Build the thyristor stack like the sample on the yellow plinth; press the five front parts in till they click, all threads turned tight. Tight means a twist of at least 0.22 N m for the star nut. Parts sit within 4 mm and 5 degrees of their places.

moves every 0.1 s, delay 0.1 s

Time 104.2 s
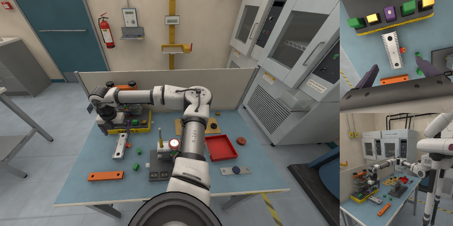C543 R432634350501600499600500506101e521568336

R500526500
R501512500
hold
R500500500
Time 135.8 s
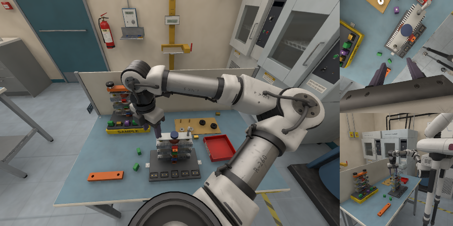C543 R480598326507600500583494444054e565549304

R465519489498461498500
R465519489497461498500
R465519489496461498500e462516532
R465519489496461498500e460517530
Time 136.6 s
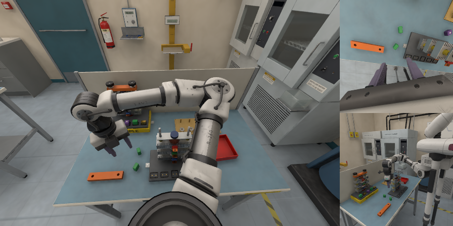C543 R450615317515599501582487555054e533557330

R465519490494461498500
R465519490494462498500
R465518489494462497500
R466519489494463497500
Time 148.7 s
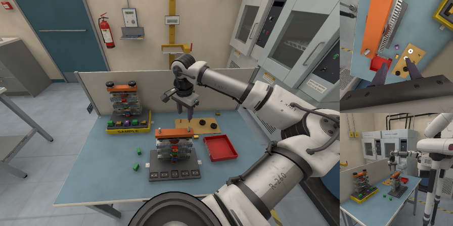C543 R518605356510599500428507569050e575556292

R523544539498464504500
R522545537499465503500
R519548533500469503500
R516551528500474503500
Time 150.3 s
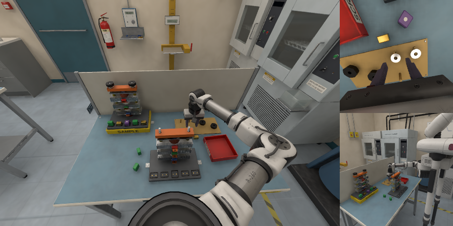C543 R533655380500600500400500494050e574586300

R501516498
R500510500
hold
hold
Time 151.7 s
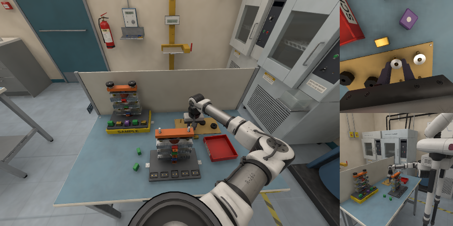C543 R533659379500600500400500493029e574589299

R498451491500503500500e506479493
R495443483500506500500
R492443474499510500500
R489446466499513500500
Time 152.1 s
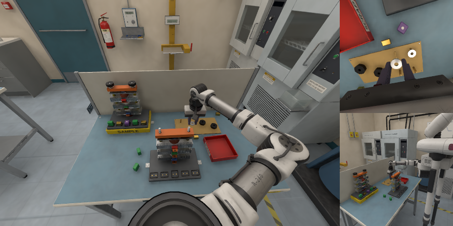C543 R532640375500600501400500498029e577580296

R488449459499515501500
R487452455499516501500
R486453454499517501500
R486455455499517500500
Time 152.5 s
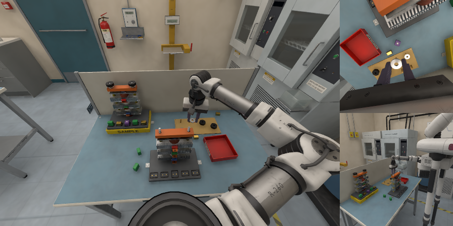C543 R527618360500600501402500519029e581568287

R487457457499516500500
R489464464499513501500
R492475475499509501500
R496486486499506500500
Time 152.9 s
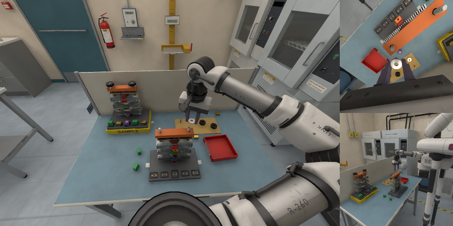C543 R522599342500600501408500540029e583557277

hold
R500499499
hold
hold
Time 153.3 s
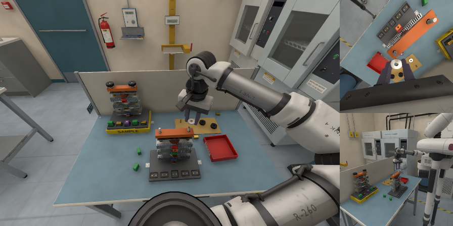C543 R521595338500600500411500545029e583555275

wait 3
R497501496499500501500
R495502491
R494503489
R494504490499500500500
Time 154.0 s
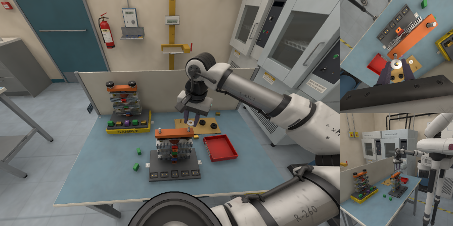C543 R519596336500600500411500545029e583555275

R497505494
R499506498
R500506500
R500506500
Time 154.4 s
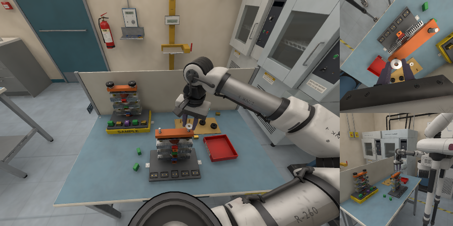C543 R518598334500600499411500545029e583556274

R500504500
hold
hold
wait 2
R500505499
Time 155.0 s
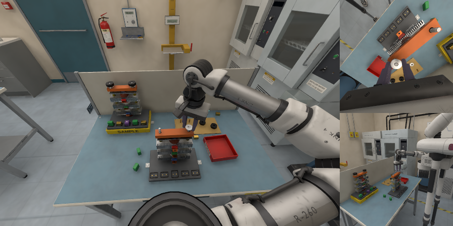C543 R518600334500600499411500545029e583557274

R500510499
R499510500
R499508500
R500506500
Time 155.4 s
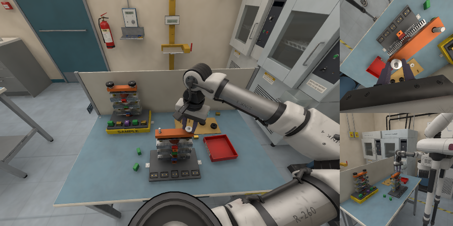C543 R518603334500600499411500545029e584558274

R500504499
R500502499500500501500
hold
hold
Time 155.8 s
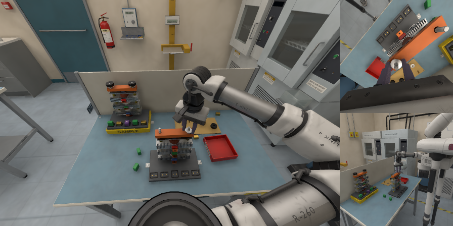C543 R518604334499600499411500545029e584559274

hold
hold
R500499500500500500510
hold
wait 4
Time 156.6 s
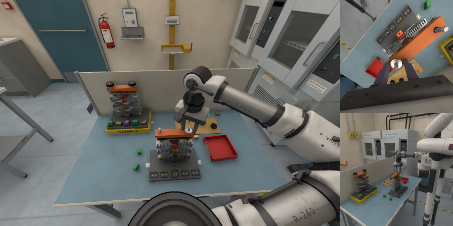C543 R518604334499600499411500545039e584559274

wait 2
R499489500500500500511
R499478501
R500471506500499500500
R500473513500497500500
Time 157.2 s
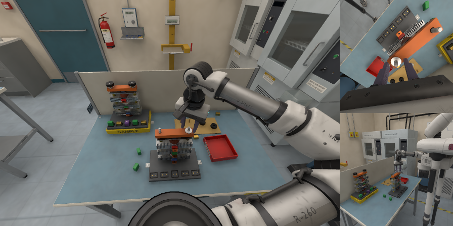C543 R518600334499600499411500545046e584557274

R499489523500496500500
R499509531500495500500
R500528538500494499500
R500539541501493499500
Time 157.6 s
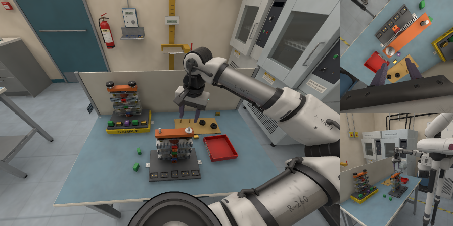C543 R518595343499600499408499540050e581556281

R499544543501493500500
R499545543501493500500
R499546543502493500500
R500547542502493500500
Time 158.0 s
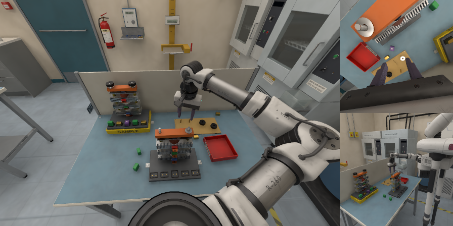C543 R518613361500600498405500531050e577565294

R500550538501494500500
R500553531501495500500
R500553522502496500500
R500550514
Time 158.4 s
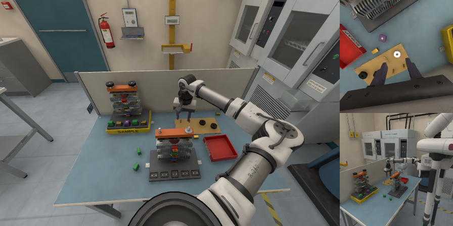C543 R517634376500600499402500522050e572575304

R500539507501499500500
R500526502
R500513500
hold
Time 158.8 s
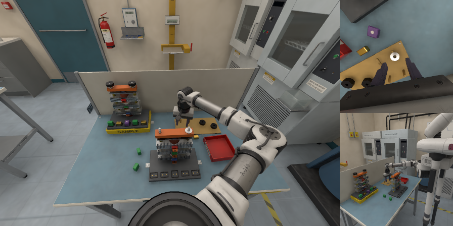C544 R517651380500600500402500520050e570584306

hold
hold
hold
R501508497
R503516495
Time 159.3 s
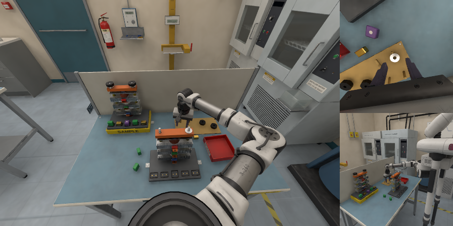C543 R517652380500600500402500520050e570584306

R503519496
R501516499
R500510500
hold
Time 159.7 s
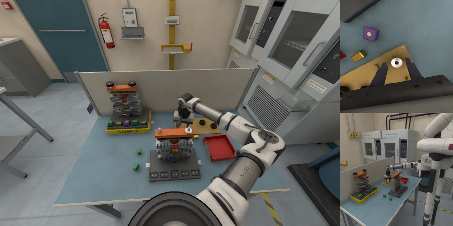C543 R518659378500600500402500520050e570587305

hold
hold
R500500500500500499467
hold
R500500500500500500500
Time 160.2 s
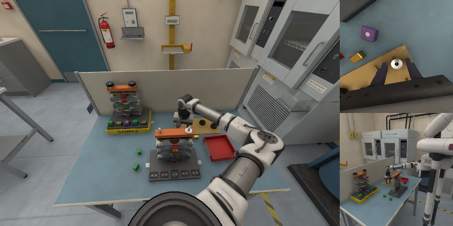C543 R518660378500600500402500520050e570588305

hold
hold
hold
R500493500
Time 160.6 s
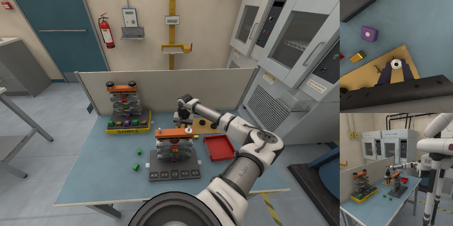C543 R518660378500600500402500520027e570588305

R500482500
R500467499
R499452499
R497442497500501500500
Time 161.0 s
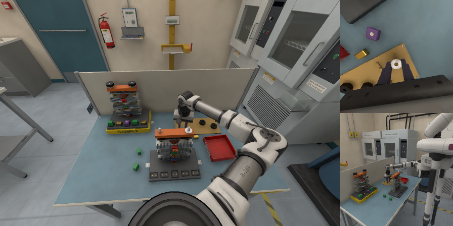C543 R518653378500600500402500520027e571584305

R494438492500503500500
R490439485499508500500e501473496
R485443477499512500500e501473494
R480450468499517500500
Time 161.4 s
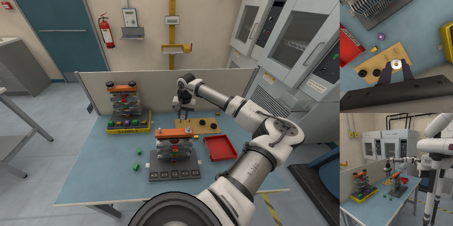C543 R516627375500600500403500525027e572571303

R475457460499521501500
R471464455499524501500
R468471451499526501500
R468476450499527501500
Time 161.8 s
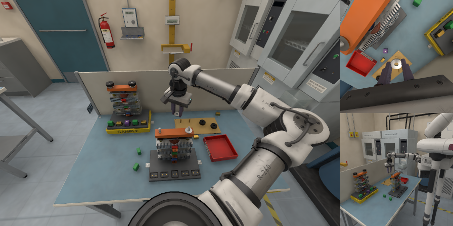C543 R506607360500600501415500552027e572559299

R469479452499526501500
R474482461499521501500
R481488472499515501500
R489493484499509500500
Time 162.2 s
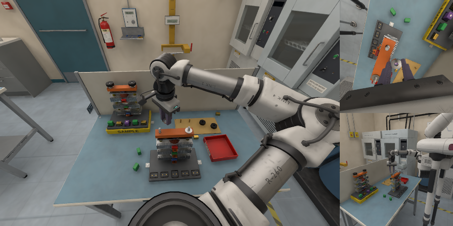C543 R493597341500600501438500579027e571548295

R496498494499504500500
R499500499
hold
hold
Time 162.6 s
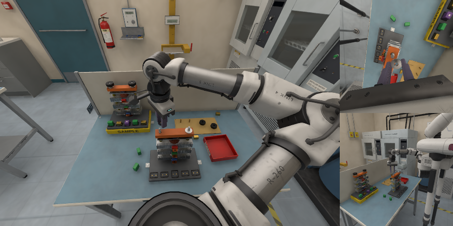C543 R491595336500600500445500584027e570546295

hold
R500500500
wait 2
R498501496
R495502492
R494503491
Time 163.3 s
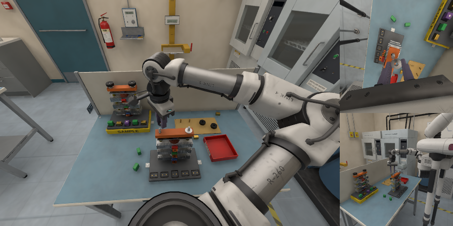C543 R490596335500600500445500583027e570546295

R495503492
R497505495
R499506498
R500507500
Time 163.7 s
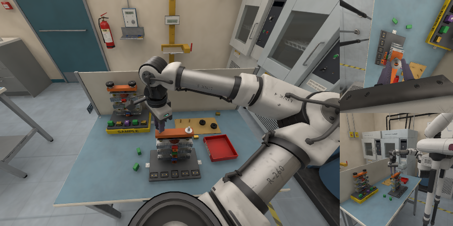C543 R488597333500600500445500583027e570546295

R500506500
R500504500
hold
hold
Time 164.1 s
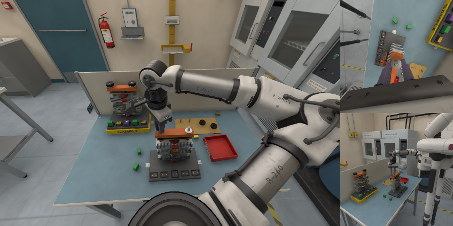C543 R488599333500600500445500583027e570546295

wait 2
R500505500
R500509500
R500510500
R500507500
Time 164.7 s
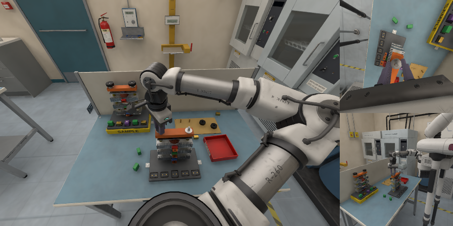C543 R488601333500600500445500583027e570547295

R500505500
R500504500
hold
hold
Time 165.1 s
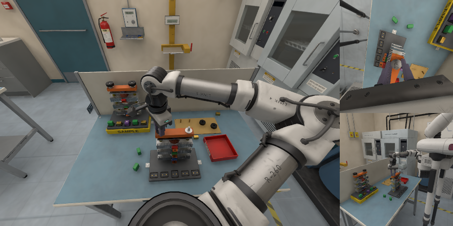C543 R488604333500600500445500583027e571548296

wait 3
R500500500500500501512
R500499500
R500499500500500500500
hold
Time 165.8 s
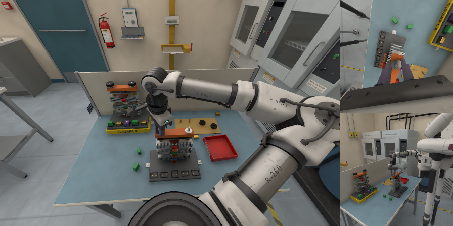C543 R488604333499600500445500583027e571549295

hold
hold
hold
hold
R500490500500500500521
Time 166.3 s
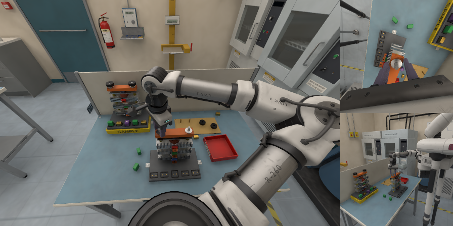C543 R488604333500600500445500583039e571549296

R501478501
R507468505
R515465510
R527477518
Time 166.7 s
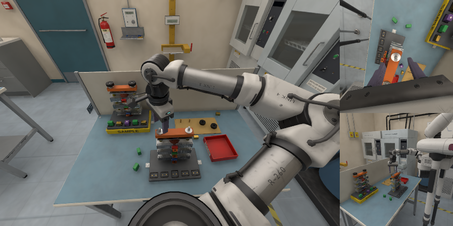C543 R490594334500600500445500583060e571546294

R538495526
R545511531
R548519532e514517487
R549522533501500499500
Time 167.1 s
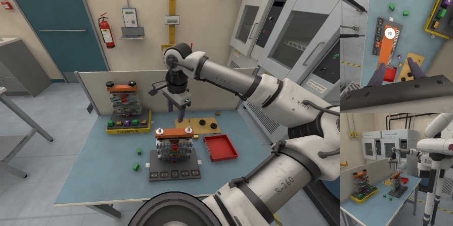C543 R507593345499600499445500583060e575550289

R549523533
R549523533
R549523533
R549523533
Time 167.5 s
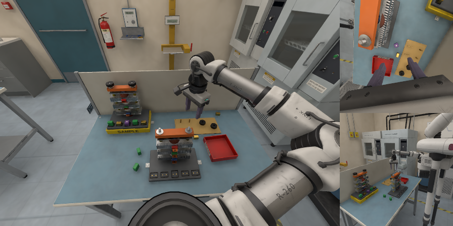C543 R528603358499600499445500583060e579557286

R549523534
R549523534
R548524533502500499500
R546528532
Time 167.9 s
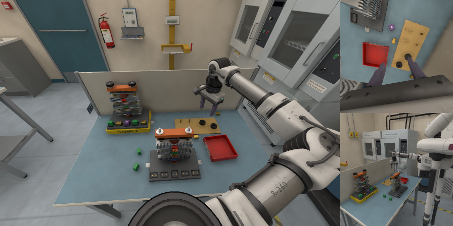C543 R549613372499600499445501584060e580564288

R543534530
R537542527
R530549522
R520552515
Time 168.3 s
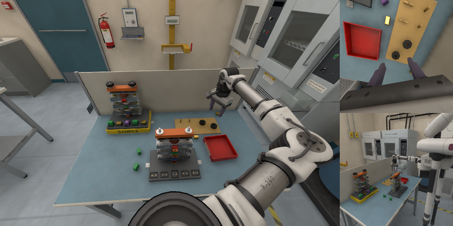C543 R566629383499600499445500584060e578572293

R512550509
R505539505
R501526502
R500513501
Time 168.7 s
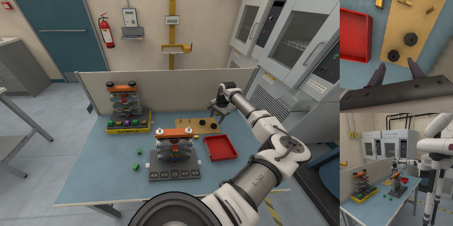C544 R570648386499600500445500583060e577582296

hold
hold
hold
hold
R500504496
